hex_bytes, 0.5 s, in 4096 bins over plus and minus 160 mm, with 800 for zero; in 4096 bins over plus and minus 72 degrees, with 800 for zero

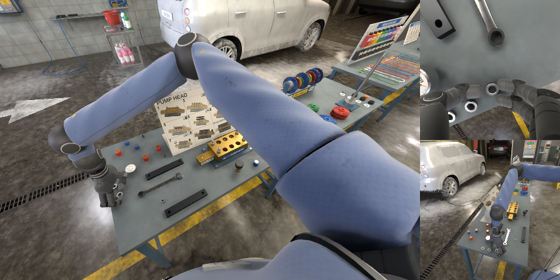R -402 691 325, 0 100 0, 2 0 -100, 23, tips 0 -24 159, 15 22 160, -15 22 160. Base. Head -15 46. Camera 699, 0 72 69, 100 0 0

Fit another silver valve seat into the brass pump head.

800800800800800800F098008468028007A98018007A9801800800800800800
